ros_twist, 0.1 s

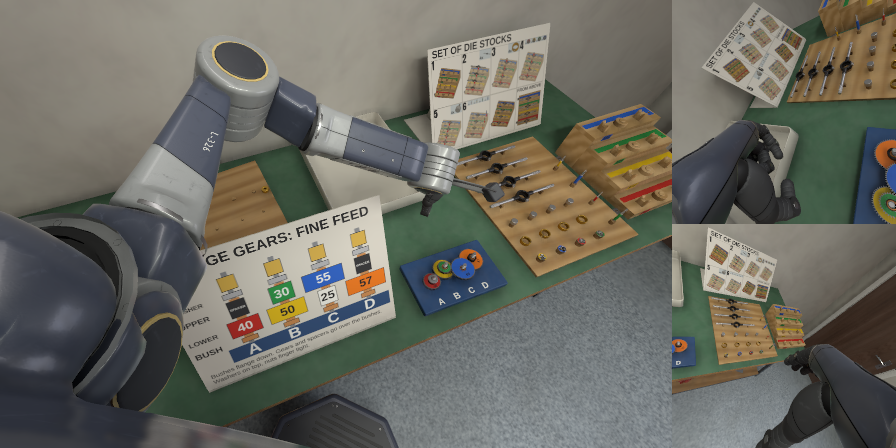R 432 -402 450, 0 0 -100, 100 0 0, 96, tips 15 -12 123, 21 106 124, 4 106 125, -13 107 122, -28 104 102. L 593 19 163, 0 0 -100, -100 -1 0, 16, tips 17 -25 106, 17 -68 107, 7 -43 74, -10 -40 66, -22 -39 60. Base. Head 24 56. Camera 100 27 736, 52 23 -83, 40 -92 0

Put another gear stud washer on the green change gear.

right_twist: {linear: {x: 0.000, y: 0.000, z: 0.000}, angular: {x: 0.00, y: 0.00, z: 0.00}}
right_gripper: {position: 0.096}
right_thumb: {thumb_x: 0.000, thumb_y: 0.000, thumb_z: 0.000}
right_index: {index_x: 0.000, index_y: 0.000, index_z: 0.000}
right_middle: {middle_x: 0.000, middle_y: 0.000, middle_z: 0.000}
right_ring: {ring_x: 0.000, ring_y: 0.000, ring_z: 0.000}
right_little: {little_x: 0.000, little_y: 0.000, little_z: 0.000}
left_twist: {linear: {x: 0.053, y: 0.210, z: 0.072}, angular: {x: 0.00, y: -0.01, z: -0.58}}
left_gripper: {position: 0.015}
left_thumb: {thumb_x: 0.000, thumb_y: 0.000, thumb_z: 0.000}
left_index: {index_x: 0.000, index_y: 0.000, index_z: 0.000}
left_middle: {middle_x: 0.000, middle_y: 0.000, middle_z: 0.000}
left_ring: {ring_x: 0.000, ring_y: 0.000, ring_z: 0.000}
left_little: {little_x: 0.000, little_y: 0.000, little_z: 0.000}
cmd_vel: {linear: {x: 0.000, y: 0.000}, angular: {z: 0.00}}
head: {pan: 0.00, tilt: 0.00}
